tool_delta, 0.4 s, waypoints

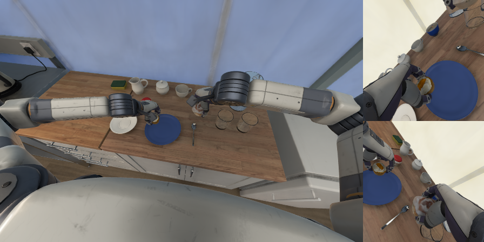R 82 401 332, 0 100 1, -31 -1 95, 39, tips 15 20 124, 24 73 125, 6 74 125, -10 40 66, -21 39 60. L -139 493 351, 0 100 0, -42 0 -91, 36, tips 15 -19 124, 24 -72 125, 7 -69 125, -10 -41 61, -22 -41 55. Base. Camera 591, 0 83 56, 100 0 0

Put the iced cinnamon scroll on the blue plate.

R500500500500500500498t500501500i500500500m500499500r500500500l501500499 L502499532500500500486t500496499i500502500m500502499r500501501l500500500 B500500500
